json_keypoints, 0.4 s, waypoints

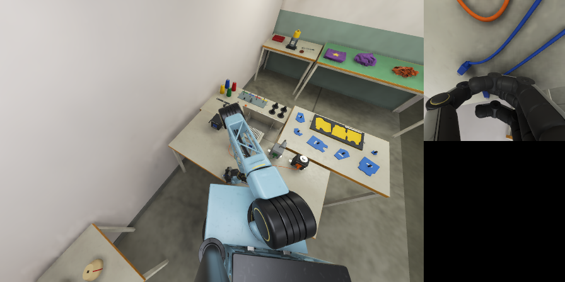R 406 111 9, 19 45 -87, -92 -23 -32, 7, tips 0 -36 169, 30 -25 128, 0 -6 165, -30 -22 139. Base. Camera 9 210 1212, 53 5 -85, 9 -100 0
{"arm": {"points": [383.0, 57.3, 113.9, 418.2, 113.7, 13.1, 393.7, 107.7, 4.7], "thumb": [0.0, -35.5, 168.6], "index": [30.3, -24.8, 127.6], "middle": [0.0, -5.6, 165.5], "ring": [-30.3, -22.2, 138.8]}, "base": [0.0, 0.0, 0.000]}

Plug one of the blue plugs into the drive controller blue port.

{"arm": {"points": [383.1, 57.3, 114.0, 415.2, 113.0, 12.2, 396.8, 108.4, 5.8], "thumb": [0.0, -2.6, 162.3], "index": [30.3, -24.7, 127.6], "middle": [0.0, -9.2, 162.8], "ring": [-30.3, -22.5, 138.9]}, "base": [-0.1, 0.0, 0.000]}
